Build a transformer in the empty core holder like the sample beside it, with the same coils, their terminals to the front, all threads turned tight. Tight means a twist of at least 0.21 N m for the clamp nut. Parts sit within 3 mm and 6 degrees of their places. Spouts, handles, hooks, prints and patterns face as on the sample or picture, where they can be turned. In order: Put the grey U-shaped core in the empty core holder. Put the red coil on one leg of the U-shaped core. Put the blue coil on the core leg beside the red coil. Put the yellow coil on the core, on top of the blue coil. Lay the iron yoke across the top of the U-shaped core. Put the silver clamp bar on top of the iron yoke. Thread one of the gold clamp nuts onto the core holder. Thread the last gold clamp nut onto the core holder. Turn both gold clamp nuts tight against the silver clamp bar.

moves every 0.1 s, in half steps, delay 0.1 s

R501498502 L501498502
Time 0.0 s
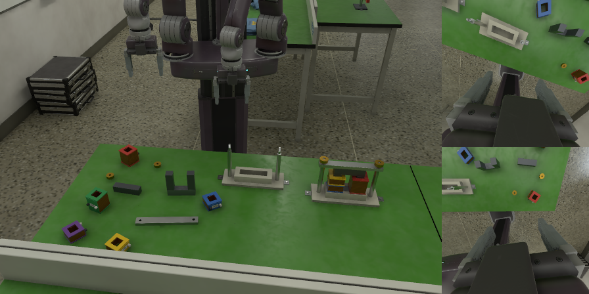C535 R435639560500600501400500496094e452540612 L510663551500600501400501496094e531552590

B499495494
B498482479
R497500503 B496468464
B494462456
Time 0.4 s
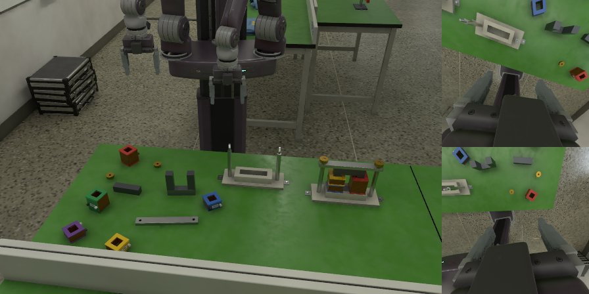C535 R429638563499600501400499500094e448540614 L503663551500600501400500500094e526552590

B495465459
L497498505 B497477474
hold
hold
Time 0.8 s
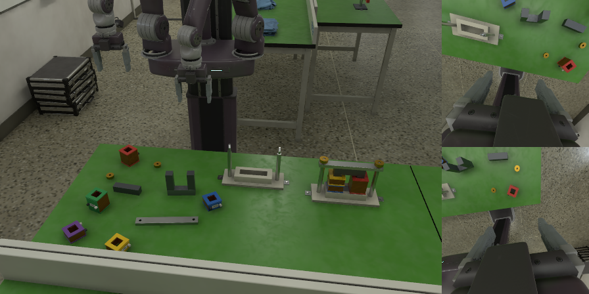C535 R403640574502600501401502511094e432540622 L476663554502600501401502510094e506552589

hold
hold
hold
hold
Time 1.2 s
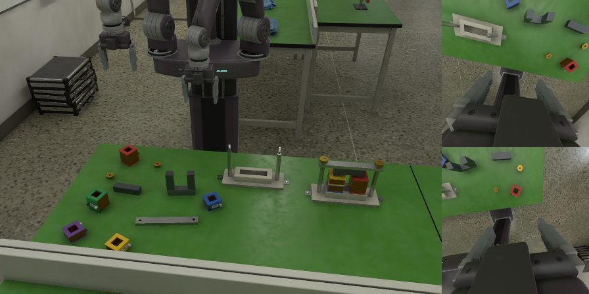C535 R409639572500600501401500510094e432540622 L482663553500600501400500510094e507552589

hold
hold
hold
hold
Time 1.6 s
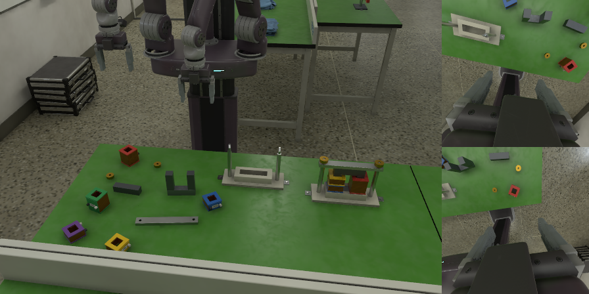C535 R407639573501600501401500510094e432540622 L480663553501600501401501510094e506552589

L498512488
L491530471
L489548451500496500500
L489560436500494500500
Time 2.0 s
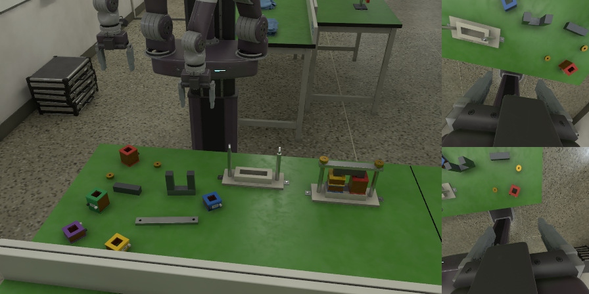C535 R407639573500600501401500510094e432540622 L479667549501600501400501510094e505554585

L489568428498494501500
L488572426498494501460
L488574424498494501460
L486576427498496501471
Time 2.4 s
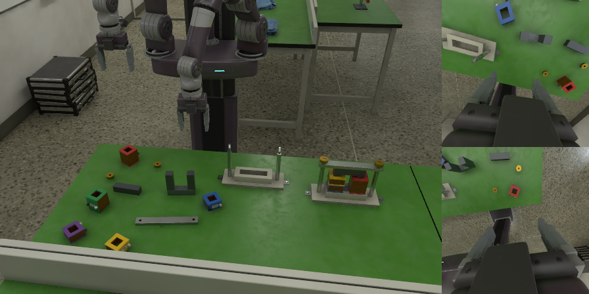C535 R407639573500600501401500510094e432540622 L476683533501600502400501505061e499568571

L488576433498496501500
L489574436496494501500
L493566450
L495556464496496501500
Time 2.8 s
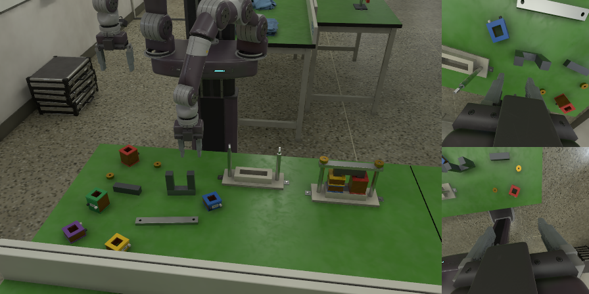C535 R407639573500600501401500510094e432540622 L474700519501600502400501501048e495587559

L496542480
L500530492
L501516496
L500508500
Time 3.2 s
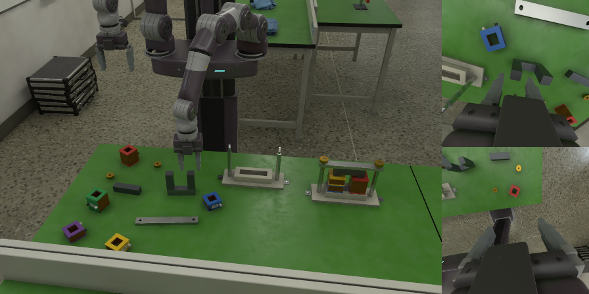C535 R407639573500600501401500510094e432540622 L473709514501600501400501500048e494598555

hold
hold
L502498501
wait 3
L503498503
L503496503
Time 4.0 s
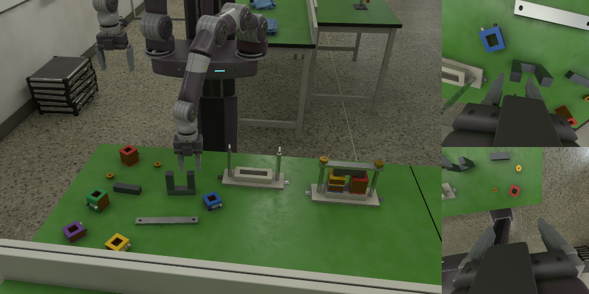C535 R407639573500600501401500510094e432540622 L473709514501600500400501500048e494599554

hold
hold
hold
R498518494500496500500 L501512502502500501500
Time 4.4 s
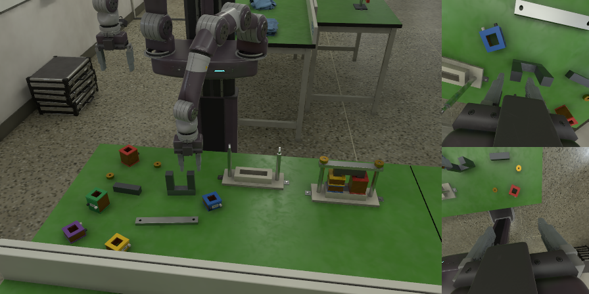C535 R407639573500600501401500510094e432540622 L473709514501600500400501500048e494598554

R495538485500490500500 L499526502
R494560475500480500500 L500534500
R493578471500470500500 L500536500
R496588478498464501500 L500528500
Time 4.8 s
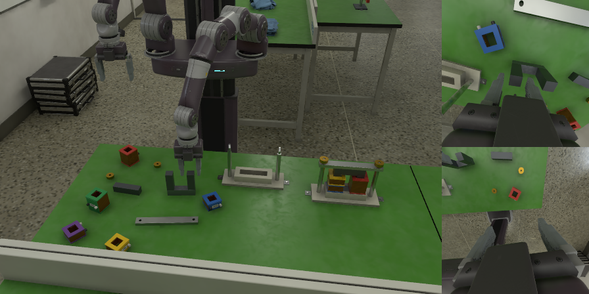C535 R406649568501600502400501499094e428542614 L473715514500600502400500500048e494603553

R498590488498462501500 L501518502
R498590494498462501500 L503508503
R499592496498462501488 L503504503500500500468
R501592498498462501500
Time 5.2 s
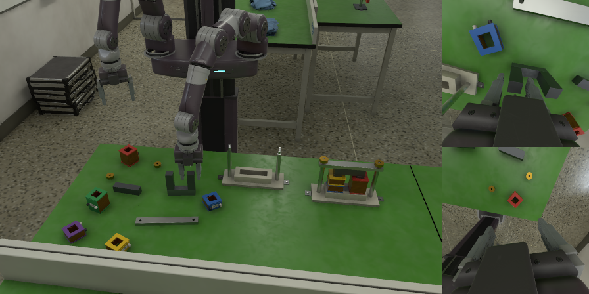C535 R405670565501600502404502471094e420551597 L473719514500600502400500500048e493607553

R501592498499462502500
R501594498499462502500
R502594499498462501500
R502594501498462501500
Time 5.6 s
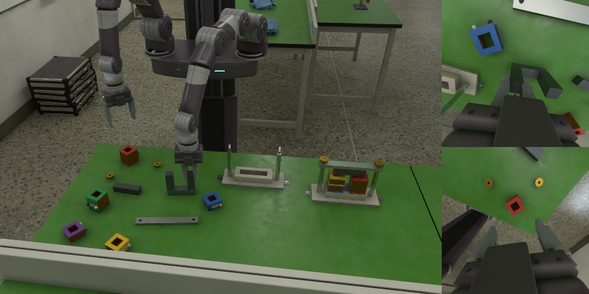C535 R404691564500600502416502445082e414564583 L473719514501600502400500500026e493607553

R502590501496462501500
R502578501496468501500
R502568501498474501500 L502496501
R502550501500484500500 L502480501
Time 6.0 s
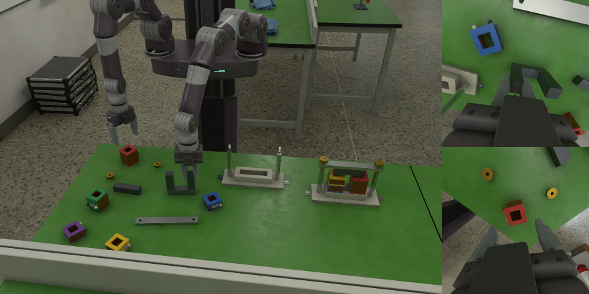C535 R404710565501600501433501426082e409582573 L473719514500600502400500500026e493607553

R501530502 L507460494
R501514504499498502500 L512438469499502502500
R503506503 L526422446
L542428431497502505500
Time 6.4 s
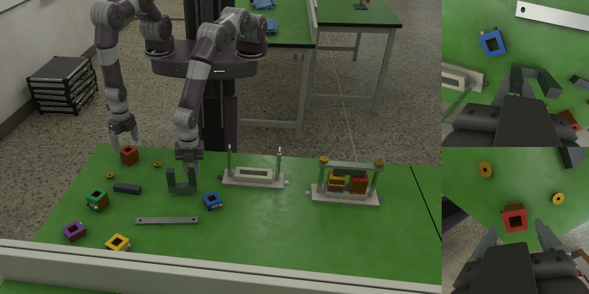C535 R404717564501600501437501422082e408590572 L475712510502600503400502501026e494604553

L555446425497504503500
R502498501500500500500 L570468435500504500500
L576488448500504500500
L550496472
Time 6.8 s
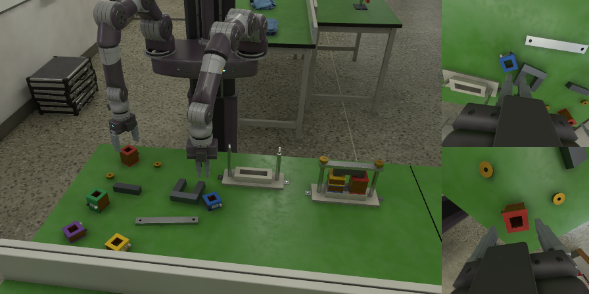C535 R405717565500600501437501422082e409591573 L488701495500600502400500504016e504602548

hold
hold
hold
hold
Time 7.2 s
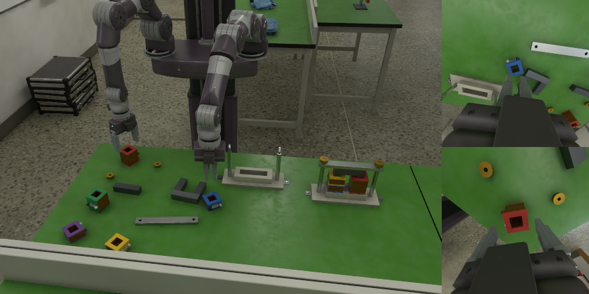C535 R405717565500600501437501422082e409590573 L492701493500600502400500504016e507603546

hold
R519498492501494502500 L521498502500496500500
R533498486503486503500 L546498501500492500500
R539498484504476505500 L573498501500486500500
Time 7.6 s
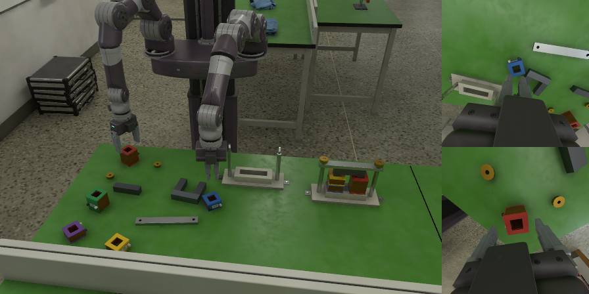C535 R407717563500600502440501420082e411591573 L494701493501600502400501502016e508602546

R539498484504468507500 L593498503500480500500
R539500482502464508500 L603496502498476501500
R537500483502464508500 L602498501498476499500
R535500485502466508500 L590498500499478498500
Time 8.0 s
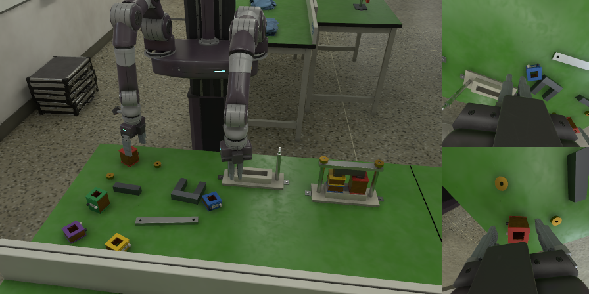C535 R415717559493600504461501408082e422592574 L514701493500600501401500487016e519598545

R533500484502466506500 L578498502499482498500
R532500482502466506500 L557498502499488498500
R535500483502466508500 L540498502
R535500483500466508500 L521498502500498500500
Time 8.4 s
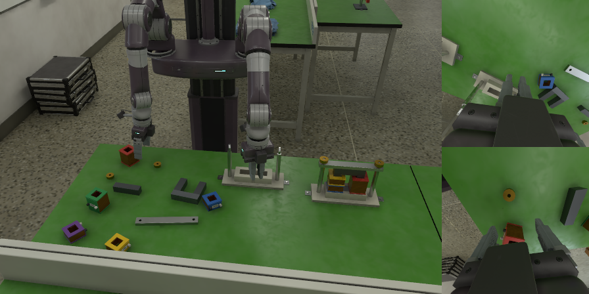C535 R422718555487599503486501401082e430594574 L529701493500600501403501475016e529597545

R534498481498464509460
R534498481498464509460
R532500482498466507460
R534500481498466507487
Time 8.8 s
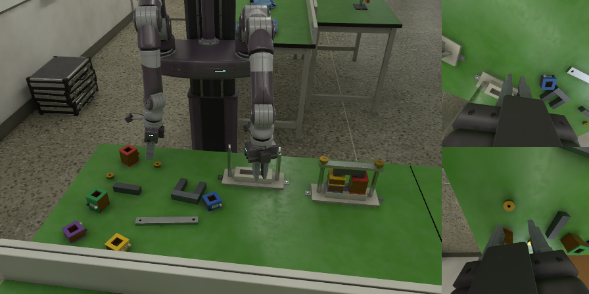C535 R430718550479598498513501401043e439596575 L531701493500600501403500475016e530597545

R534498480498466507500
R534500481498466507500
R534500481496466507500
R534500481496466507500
